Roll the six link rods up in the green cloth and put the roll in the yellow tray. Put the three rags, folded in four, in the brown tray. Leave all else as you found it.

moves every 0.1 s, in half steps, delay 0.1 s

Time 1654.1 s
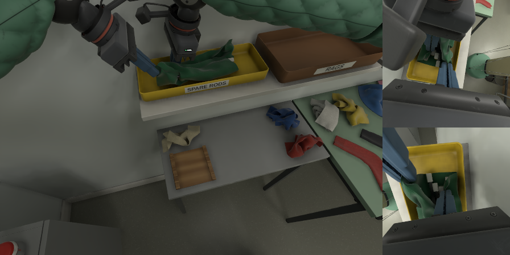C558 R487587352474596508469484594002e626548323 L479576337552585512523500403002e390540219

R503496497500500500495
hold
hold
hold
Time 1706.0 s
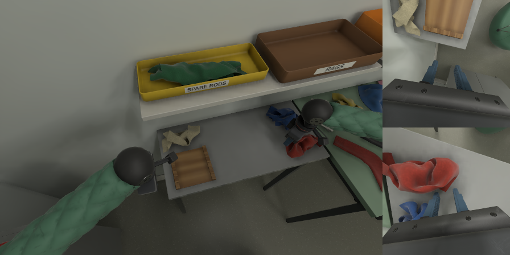C558 R606681341500600500428500431033e721626289 L466651294497598517521518404040e381610194

R508510497
R511510494
R511508491
R509510489
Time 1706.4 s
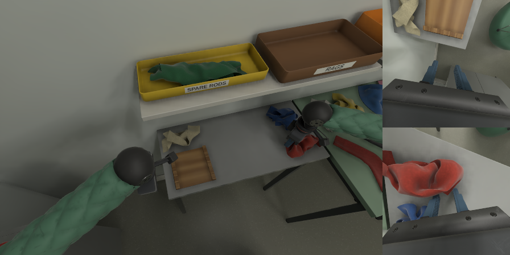C558 R607683341500600500429500429033e722627288 L466651294497598517521518404040e381610194

R506510490
R505510494
R503508497
R501506498
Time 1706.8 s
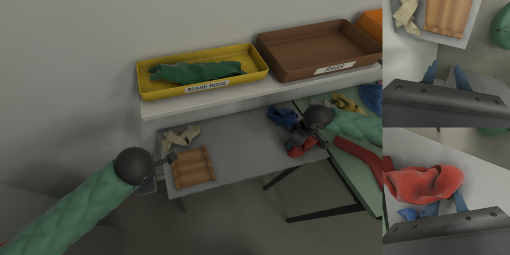C558 R609686339500600500429500429033e724628287 L466651294497598517521518404040e381610194

R501502498500498500497
hold
R501502498500500500500
R501502498500500500496
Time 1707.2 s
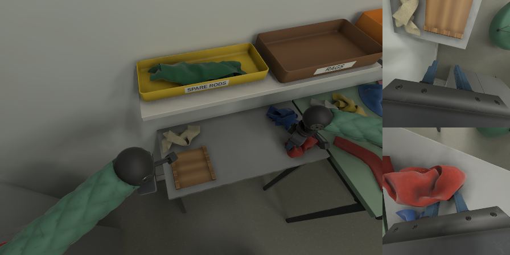C558 R609686339500600500430501429030e724628287 L466651294497598517521518404040e381610194

R501502498500500500500
R500502497500500500503
hold
hold
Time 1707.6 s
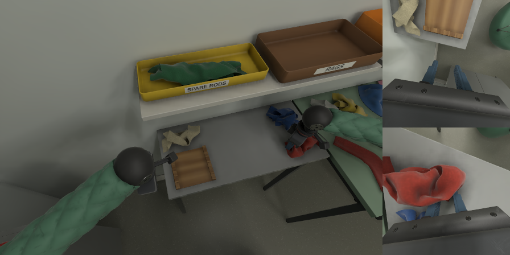C558 R609686339501600501430501429029e724628287 L466651294497598517521518404040e381611194

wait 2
R501502498500500500495
hold
R501500498500500500493
R501500498500500500490
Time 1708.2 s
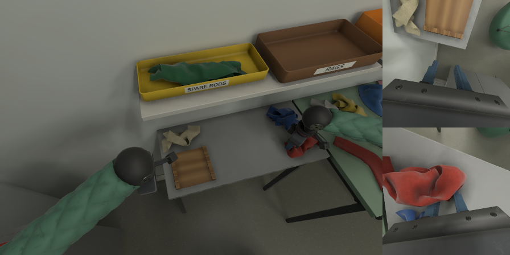C558 R609686339501600500430501429025e723628287 L466651294497598517521518404040e381611194

R501500498502500501497
hold
hold
hold
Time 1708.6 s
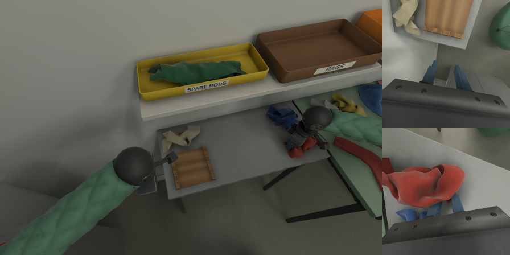C558 R609686339500600501430501429022e724628287 L466651294497598517521518404040e381610194

R501500498499500502495
hold
R501500498500500500492
R501500498500500500491
hold
